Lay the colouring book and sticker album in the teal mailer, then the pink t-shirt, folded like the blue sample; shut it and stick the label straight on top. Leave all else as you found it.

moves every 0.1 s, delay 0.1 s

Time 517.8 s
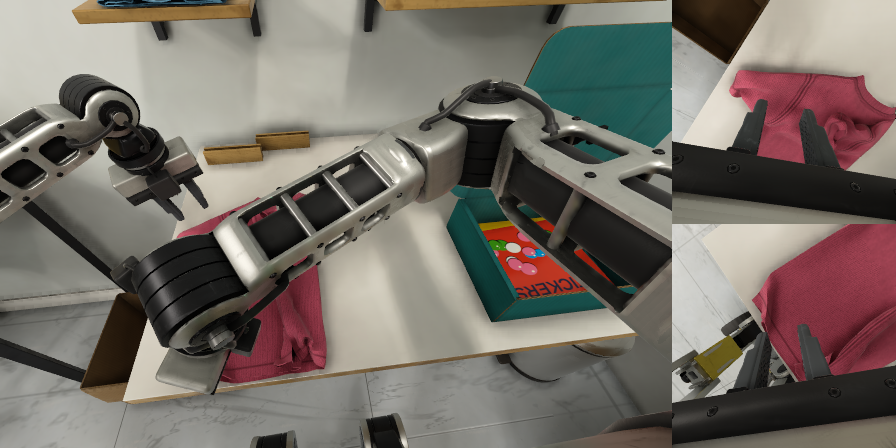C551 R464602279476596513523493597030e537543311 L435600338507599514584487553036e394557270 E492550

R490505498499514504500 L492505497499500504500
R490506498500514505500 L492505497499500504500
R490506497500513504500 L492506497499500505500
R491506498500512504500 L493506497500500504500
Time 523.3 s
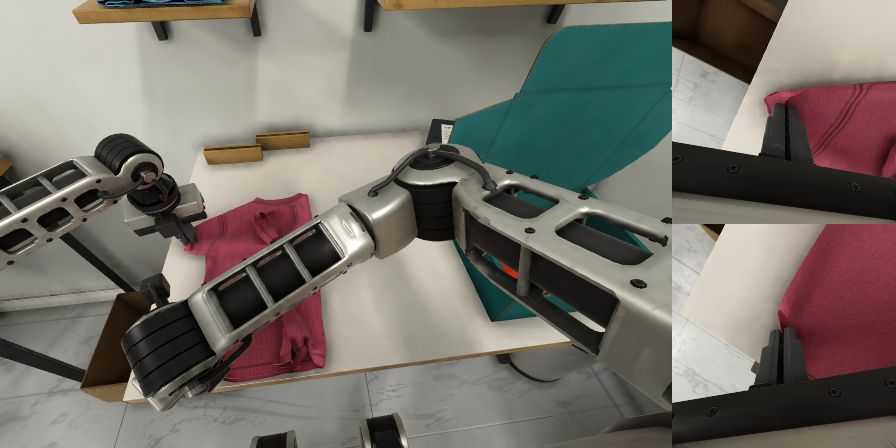C551 R452618280473594521561499579003e528556305 L429618335495599514593500538002e393562267 E492550

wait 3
R500501501500499500500 L500502499
R500500501500498499500 L500500499499501501500
R501499501501497499500 L501498500
R501497501502495499500 L501495500500501501500
R501496500502494499500 L502492500500501501500
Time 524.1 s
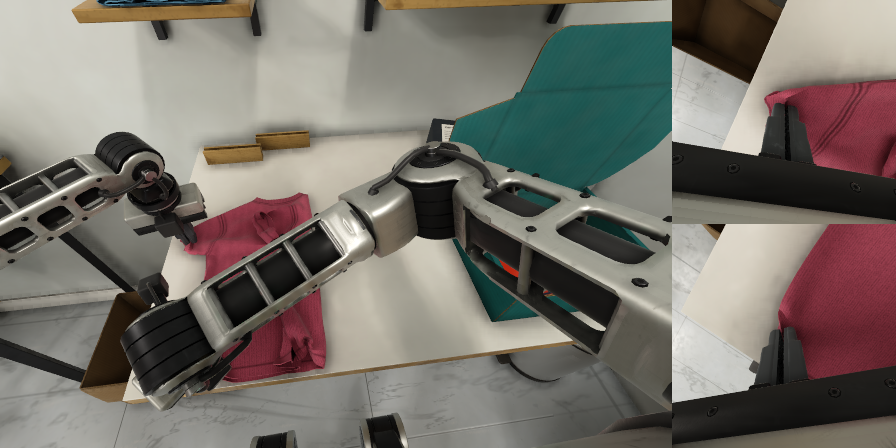C551 R453618280473594521558498582003e529554305 L429618335494599513593501537002e393561267 E492550

R501495500502494499500 L502491501500502502500
R501495500502493499500 L504490501500502502500
R501495500503493498500 L504489501499502502500
R501495500503492498500 L505488501499502502500
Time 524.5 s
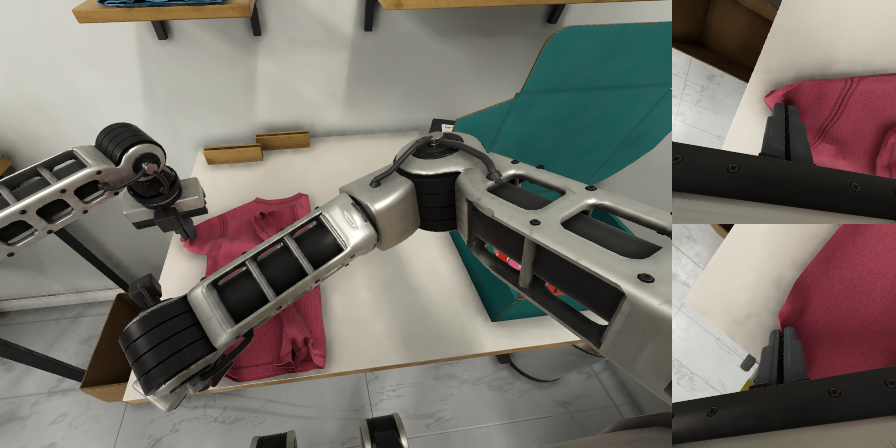C551 R453616280473594521550495586003e529553306 L430614335492599513594503535002e394560268 E492550

R502496500503491498500 L506488501500502502500
R502496500503491498500 L507489501500503503500
R502496499503491498500 L507490501499503503500
L505494501
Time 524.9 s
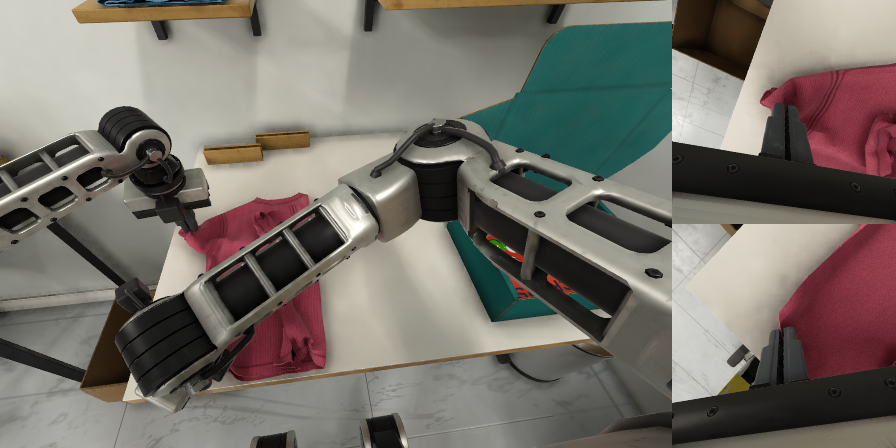C551 R454614280473594523539489591003e528550306 L433609335489599513595507531002e395558271 E492550

hold
R500500500
hold
hold
R501498501501495499500 L504496500500501501500
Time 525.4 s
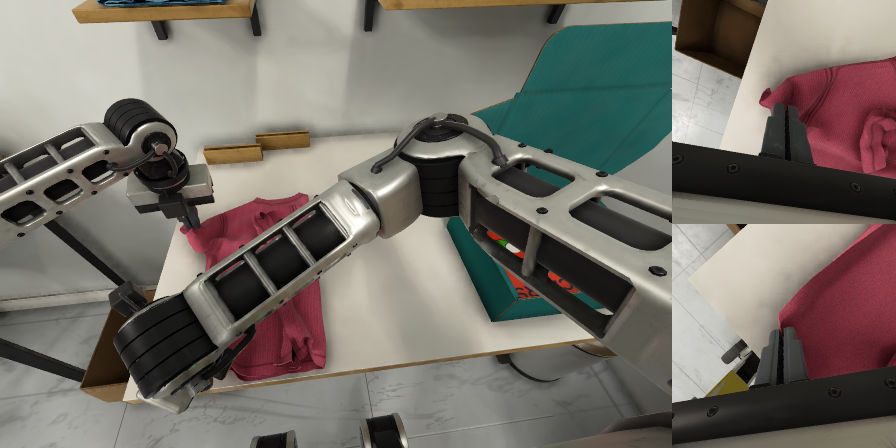C551 R454613280473594523535487593003e528549307 L434607335488598512595508530002e396558272 E492550

R502497501503492498500 L508491501500502502500
R503496500503491498500 L510490501500503503500
R503496499503490498500 L511491501500503503500
R503497500503491498500 L511492502500503503500
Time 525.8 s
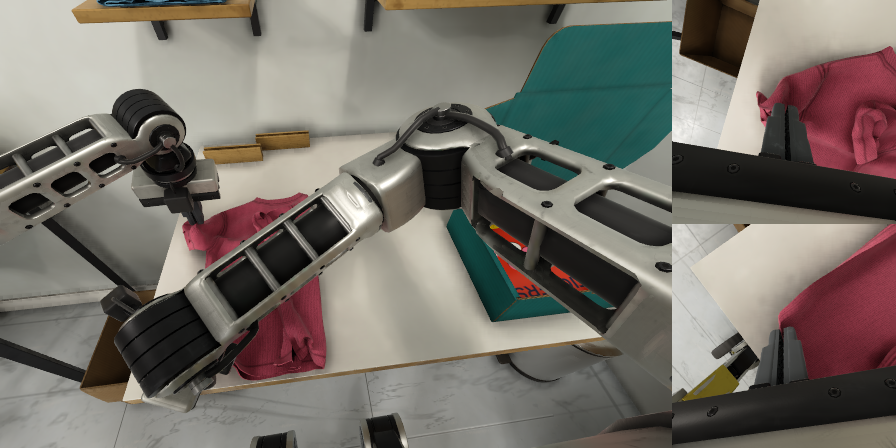C551 R455612280473593523523483596003e528546307 L437604336485598513596511527002e398557274 E492550

R503498500503491498500 L511492502499503503500
R503497500503491498500 L511493501499503503500
R503497500503491498500 L512494502500503503500
R504498500503491498500 L512494502500502503500
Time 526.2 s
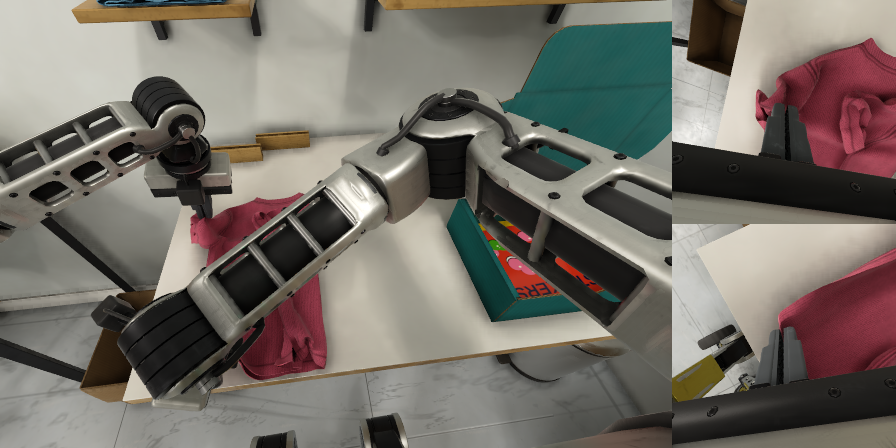C551 R456610280472593524509478597003e529543308 L442600337481597513596516523002e401555278 E492550

R504498501503491498500 L513495502499502503500
R503498500503491498500 L513495501499503503500
R503499499503491498500 L513496501500503503500e509492509
R503499500503490498500 L513498502500503503500e508489509
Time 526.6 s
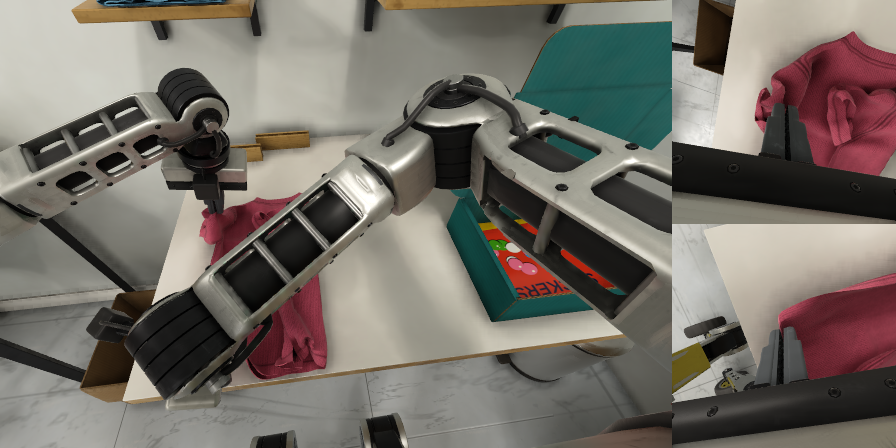C551 R458610280472593524493473596003e529540309 L449598337477596513596521518002e407553284 E492550

R503499500503490498500 L513498502500503503500e510492509
R504499500503491498500 L514499502500503503500e511496508
R503499500503491498500 L513499502500503503500e512493509
R503500500503491498500 L513499502499503503500e511489509
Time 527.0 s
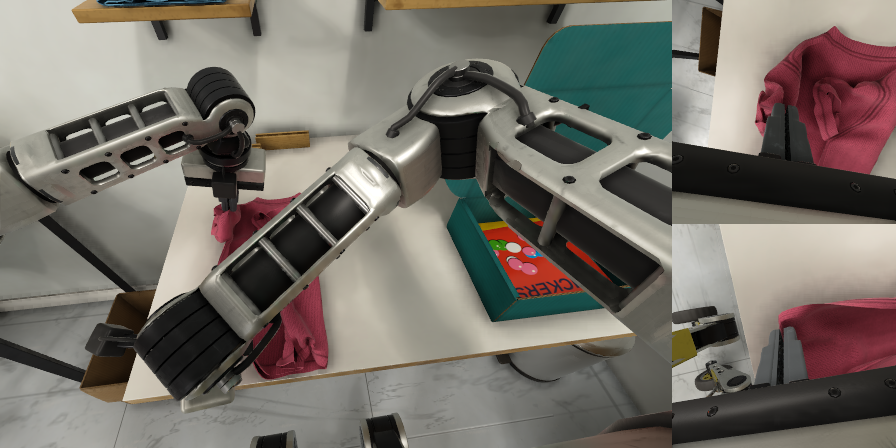C551 R460609280471593524480469593003e530538309 L454597338473595514596525514002e411551287 E492550

R503500500503491498500 L514500502499503502500e512492508
R503500500503491498500 L514501502500503503500
R503501500503491498500 L513502501500503503500
R503501500503491498500 L513504501500503503500
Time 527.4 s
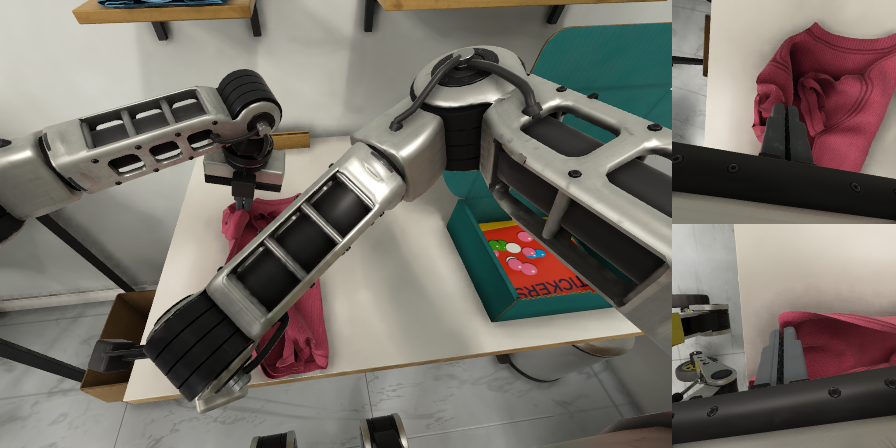C551 R461609280470592525467466588003e530536309 L460598339470594514595529510002e416548290 E492550

R503501500503491498500 L512505502500504503500
R503502500503491498500 L512506502499504503500
R503502500503491498500 L512506501499503503500
R502502500503491498500 L511508501500503503500
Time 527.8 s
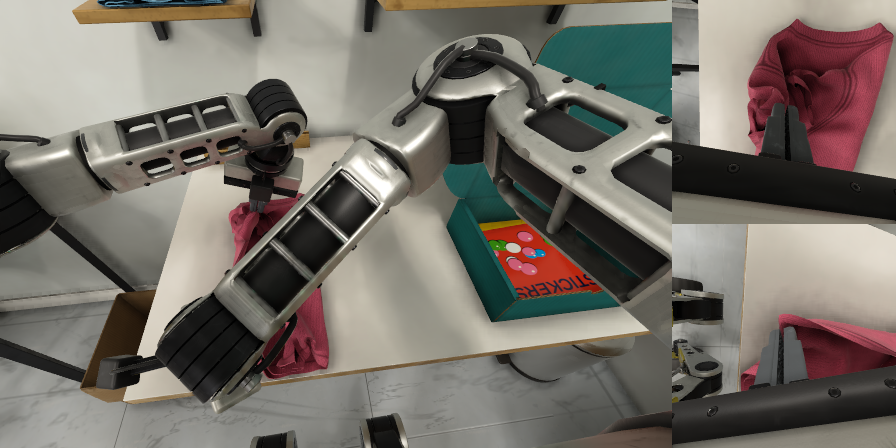C551 R462610280470592525454463581003e530534310 L465600340466593515594534505002e422548293 E492550

R502502500503490498500 L510509501500503503500
R502503499503490498500 L509510501500503503500
R502503499503491498500 L508510501500503503500
R502503500503492498500 L506510501500503503500
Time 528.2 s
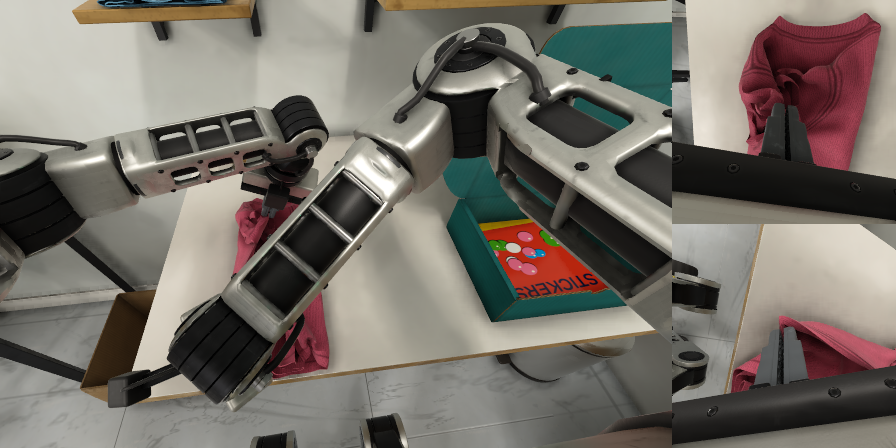C551 R463611280469592525442461571003e530532310 L470604340462591517592538501002e428550294 E492550

R502504500503493498500 L505510501500502502500
R501504500502493498500 L504510500500502502500
R500504500502493499500 L503509500500502502500
R500503500502494499500e499496500 L503508500
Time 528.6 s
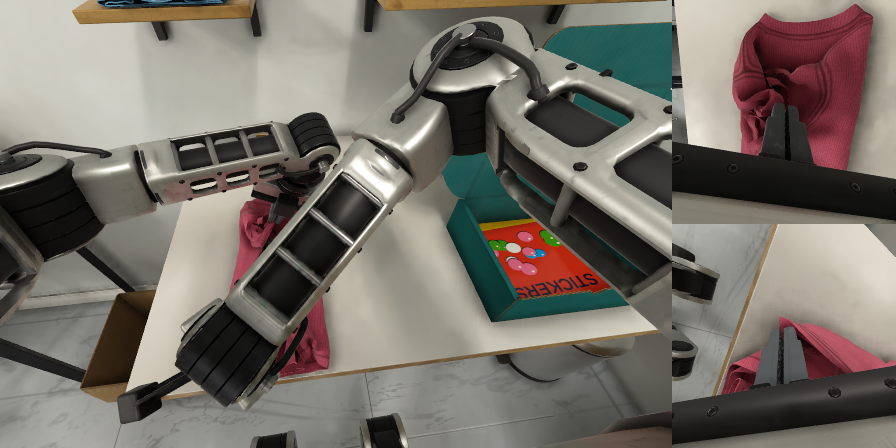C551 R464613280469592525433460563003e530531309 L472609340460590518591541497002e432551294 E492550

R501503500501496499500 L502507500500501501500
R501503500501497499500 L501505500500501501500
R501502500501497499500 L501504501499501501500
hold
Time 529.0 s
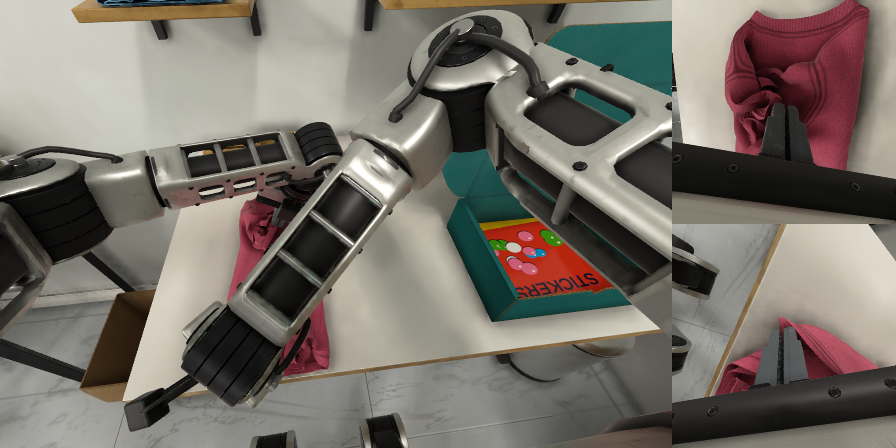C551 R464614280468592525429460558003e529530309 L473611340459589518590543496002e433552294 E492550

R500500500500499500500 L500501500
hold
hold
R500500500499502501500
R499499500498505501500
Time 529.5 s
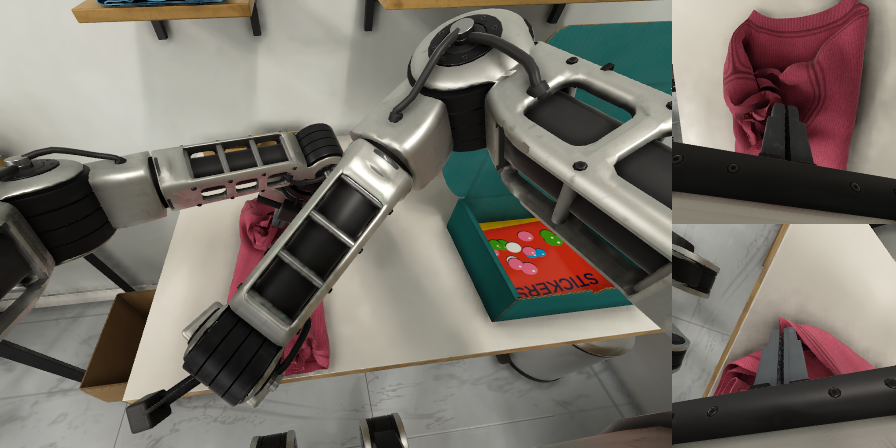C551 R464614280468592524428460557003e529530309 L473612341458589518590543495002e434553294 E492550

R499499500498507501500
R499499500497508501500
R499499500497509502500
R499498500496510502500
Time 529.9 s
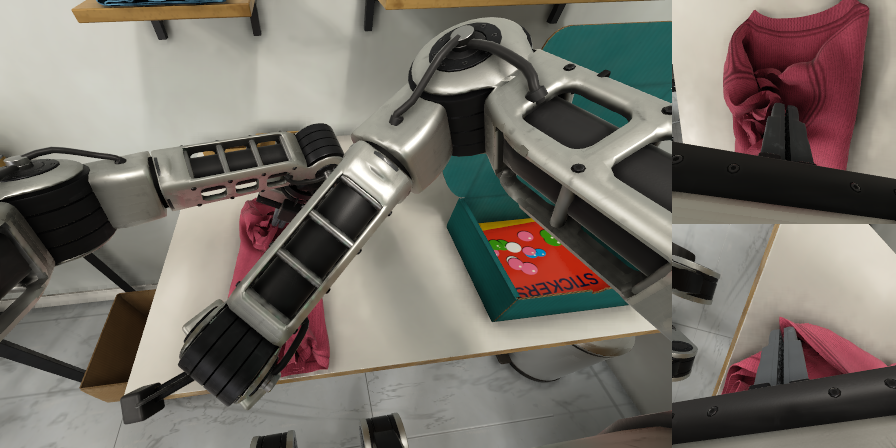C551 R464614280469592524435461565003e530531309 L473612341458589518590543495002e434553294 E492550

R498498499496512502500
R498498499495513502500
R499498499495514503500
R499498501494516503500
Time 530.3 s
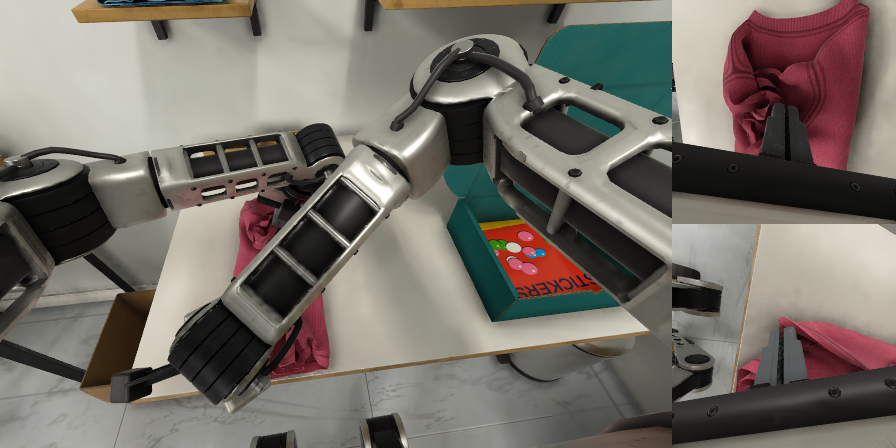C551 R463613280470593524449464578003e530534310 L473612341458589518590543495002e434553294 E492550

R499498500494516503500e503505501
R498498500494516503500
R498498500494517503500
R499499500494517503500
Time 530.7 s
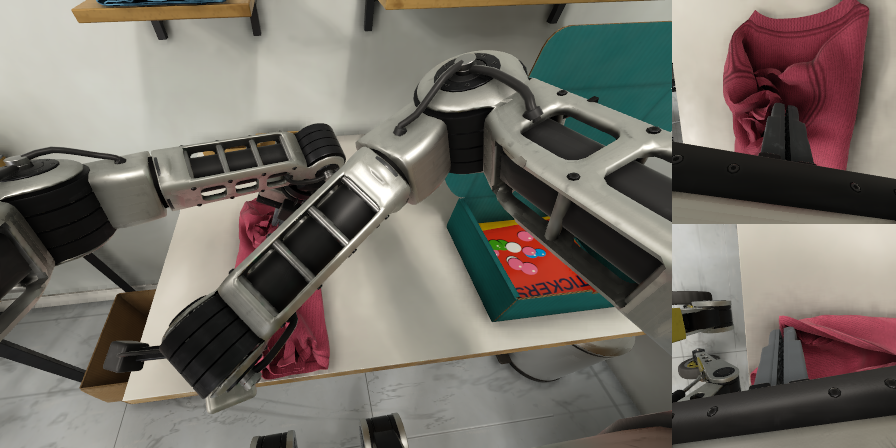C551 R462612280472593522471469591003e532537310 L473612341458589518590543495002e434553294 E492550

R499499500494516503500
R499499500495517503500
R498499500495517503500
R498499501495517503500
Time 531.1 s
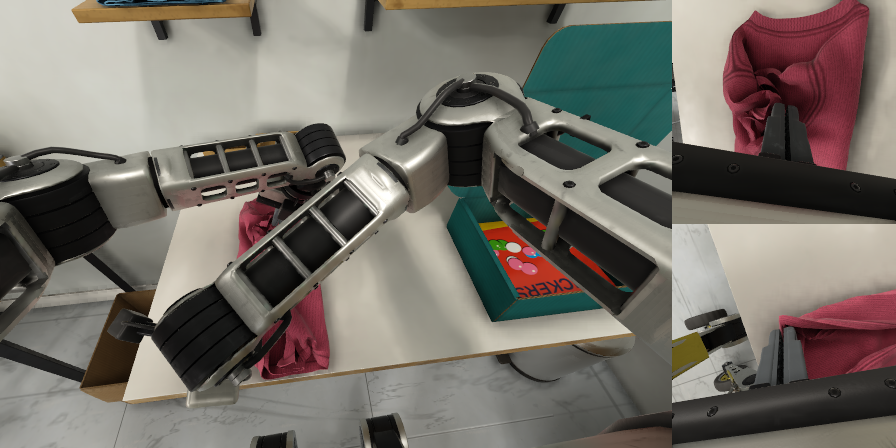C551 R462611280473594521497477597003e533541310 L473612341458589518590543495002e434553294 E492550

R499499501495517503500
R499499501495517503500
R499499500495517503500
R499499500495516503500
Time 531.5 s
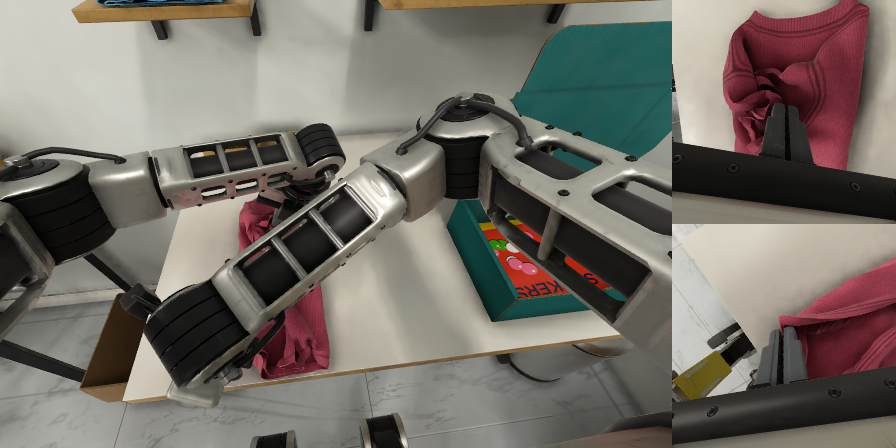C551 R461611280474594521527486595003e534546309 L473612341458589518590543495002e434553294 E492550

R499499500495516503500
R499499501495517503500
R499500501495517503500
R499500500495517503500
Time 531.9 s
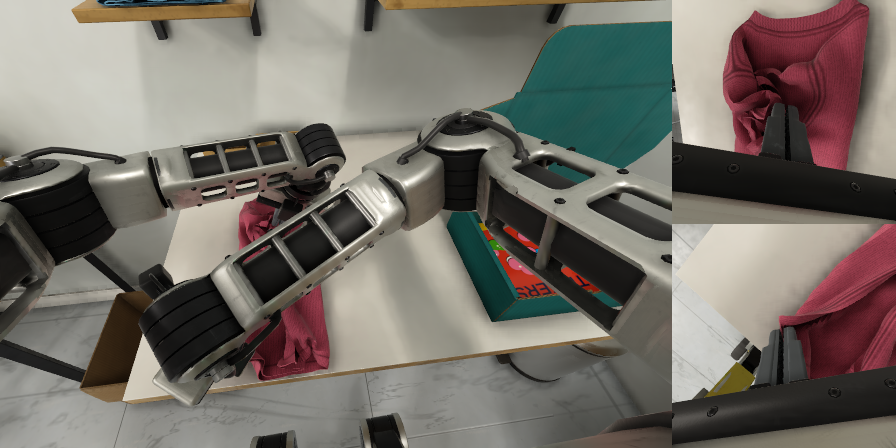C551 R461610280475595520548494588003e534549309 L473612341458589518590543495002e434553294 E492550

R500500500495517503500e501507498
R500500500495517503500
R501501499495517503500
R502501499495517503500
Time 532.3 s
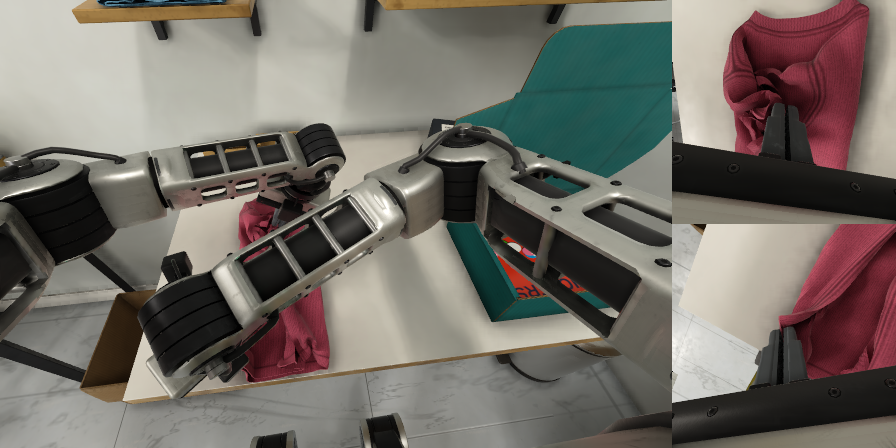C551 R461610280476595519569503572003e535553308 L473612341458589518590543495002e434553294 E492550

R502500500495516503500
R502501500495516503500
R502501500495517502500
R502501499494517502500
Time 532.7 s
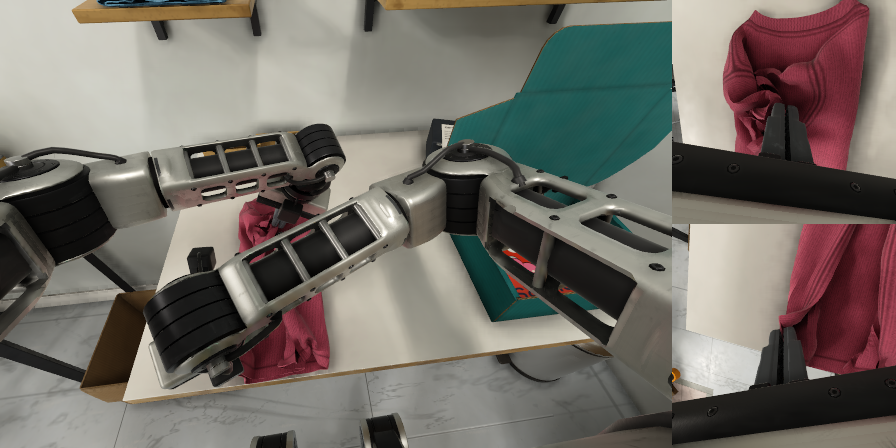C551 R462611280476596517585512552003e537557307 L473612341458589518590543495002e434553294 E492550

R502502499494517503500
R503502499495517503500
R503501500495517503500
R502501500495517503500
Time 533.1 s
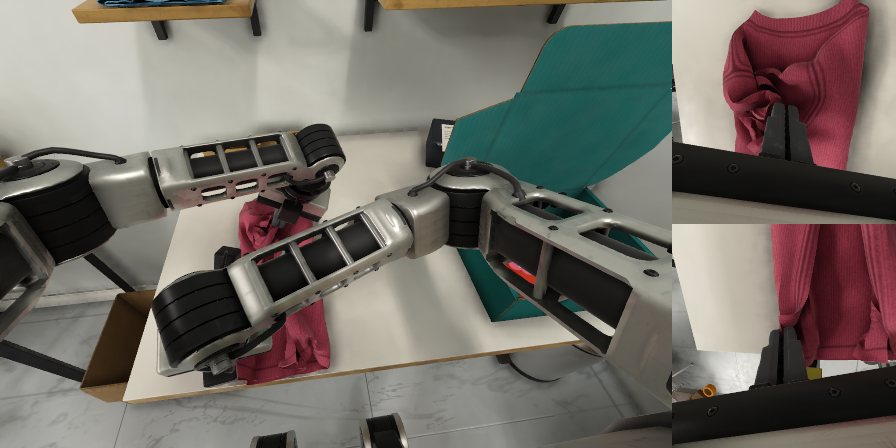C551 R463611280477596515595519526003e539562305 L473612341458589518590543495002e434553294 E492550

R502502499495517502500
R502502499496517502500e503506498
R502502500496517503500
R502502500495516503500
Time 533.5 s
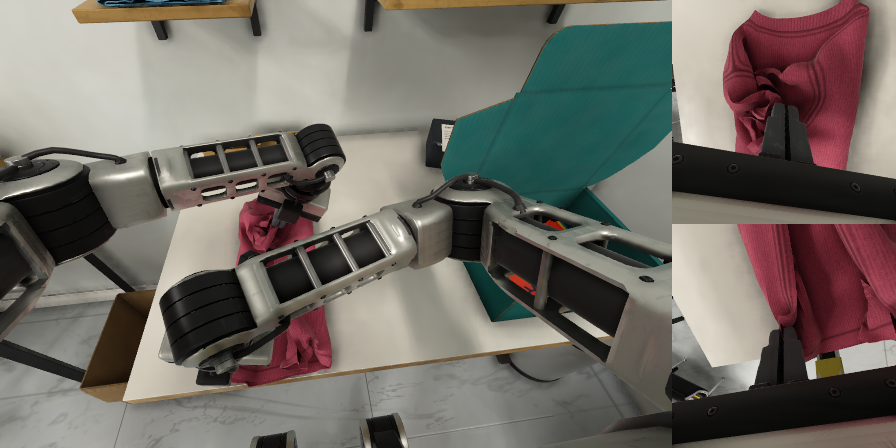C551 R464612279477596515597524499003e540566304 L473612341458589518590543495002e434553294 E492550

R502503499495515502500
R502503499496514502500
R502502500497512502500
R502502499497511502500
